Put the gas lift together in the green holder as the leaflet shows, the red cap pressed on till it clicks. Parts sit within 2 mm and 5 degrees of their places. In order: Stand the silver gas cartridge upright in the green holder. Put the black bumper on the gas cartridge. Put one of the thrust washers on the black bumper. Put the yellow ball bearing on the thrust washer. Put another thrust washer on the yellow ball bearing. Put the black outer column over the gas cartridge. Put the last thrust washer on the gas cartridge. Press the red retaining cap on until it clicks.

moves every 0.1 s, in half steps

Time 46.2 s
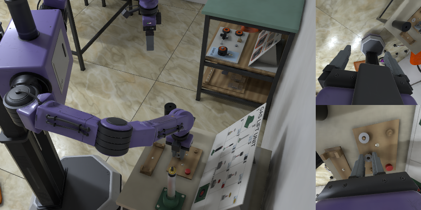C547 R518770434501600500592500462023e468671383 L489691518500600500506500400094e420605554

R497426492
R496402480
R493392466
R491388453
R489390442
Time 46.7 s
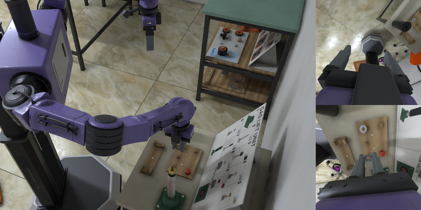C547 R517749429501600500592499462023e463659374 L489691518500600500506500400094e420605554

R487392437
R487392435
R487392435
R488394432
R486400427
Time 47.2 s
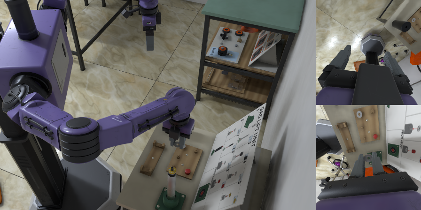C547 R515725415501600500592499462023e452649363 L489691518500600500506500400094e420605554

R483410417499500503500
R481430403
R479454393
R481482397
R483504411
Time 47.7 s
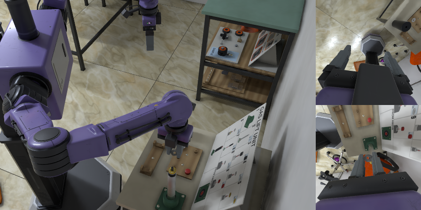C547 R511711394501600501593500462023e438647352 L489691518500600500506500400094e420605554

R489518441
R494524468
R498518488
hold
hold
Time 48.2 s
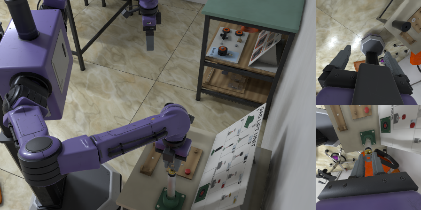C547 R509715386500600500593500462023e435649349 L489691518500600500506500400094e420605554

hold
R500502500
R501504502
R501506502
R501508502
R500510500
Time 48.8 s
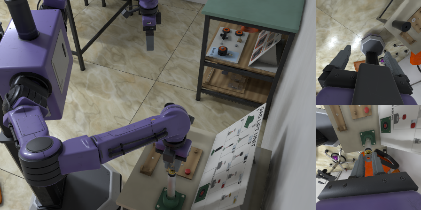C547 R509716387500600500593500462023e435650349 L489691518500600500506500400094e420605554

R500512500
R500512500
R500510500
R500510500
R500510500
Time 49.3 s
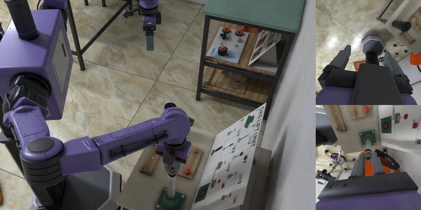C547 R509718386500600500592500462023e435650349 L489691518500600500506500400094e420605554

R498512501
R498512501
R498510501
R500506500
hold
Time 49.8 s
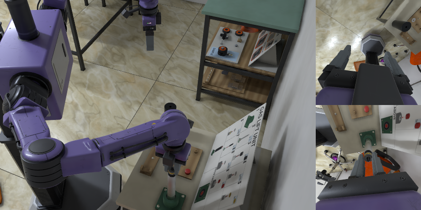C547 R509720387500600500592500462023e436651349 L489691518500600500506500400094e420605554

hold
hold
R500502500500500500517
hold
hold
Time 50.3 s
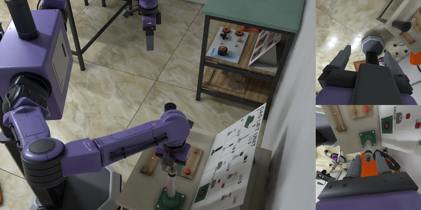C547 R509721387500600500592500462040e436651349 L489691518500600500506500400094e420605554

hold
R500494500
R500484500
R500470506500500500540
R499456517
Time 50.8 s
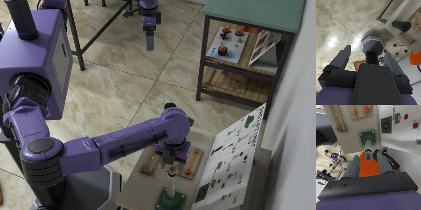C547 R509717387500600500592500462064e435650349 L489691518500600500506500400094e420605554

R501458540
R502472571
R501492599
R501502618
R501504624
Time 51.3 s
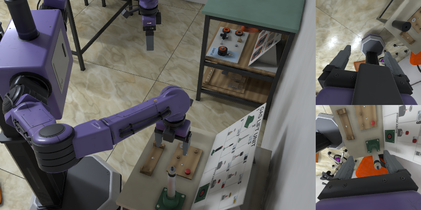C547 R510713405500600499592500462080e442645355 L489691518500600500506500400094e420605554

R502504626e561492556
R502506626e560494560
R500506626
R502510626
R502516626
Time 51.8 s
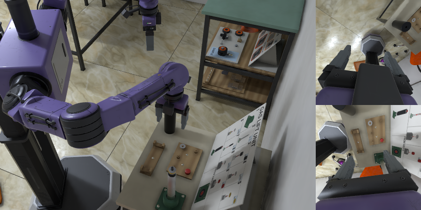C547 R510715433500600499592500462080e455643369 L489691518500600500506500400094e420605554

R502526626
R502536621
R501546618
R502556613
R502562602
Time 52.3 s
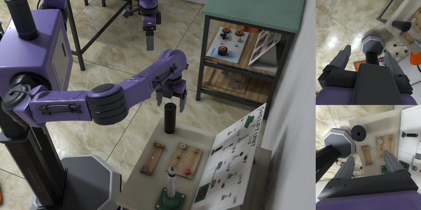C547 R510724460500600499592500462080e467646389 L489691518500600500506500400094e420605554

R502564588
R502554569
R501540546
R501524527
hold
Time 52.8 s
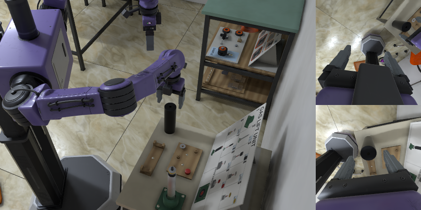C547 R510734472500600500593500462080e471653402 L489691518500600500506500400094e420605554

hold
hold
R502510499
R502522499
R502546499
R502562499
